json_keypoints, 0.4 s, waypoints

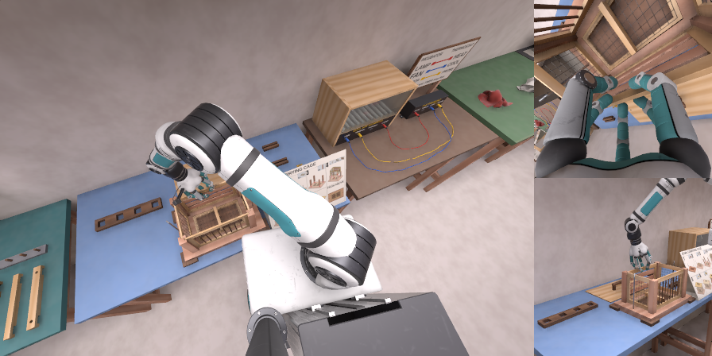R 452 362 196, -3 -34 -94, 99 14 -8, 36, tips 0 -27 146, 25 -7 147, 15 20 146, -15 21 146, -25 -7 147. Base. Camera 6 175 1004, 49 -10 -87, -19 -98 0
{"arm": {"points": [455.6, 403.1, 308.4, 424.9, 358.4, 197.8, 479.7, 366.3, 193.4], "thumb": [0.0, -26.6, 145.9], "index": [25.3, -7.2, 147.0], "middle": [15.2, 20.2, 146.5], "ring": [-15.1, 20.5, 146.2], "little": [-24.8, -7.4, 146.8]}, "base": [0.0, 0.0, 0.000]}

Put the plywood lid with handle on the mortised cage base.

{"arm": {"points": [464.3, 400.8, 345.4, 435.0, 357.0, 234.2, 489.4, 364.8, 230.4], "thumb": [0.0, -25.6, 146.9], "index": [24.3, -8.2, 147.0], "middle": [15.3, 20.3, 146.5], "ring": [-15.3, 20.6, 146.2], "little": [-24.4, -7.6, 146.8]}, "base": [0.0, 0.1, 0.000]}
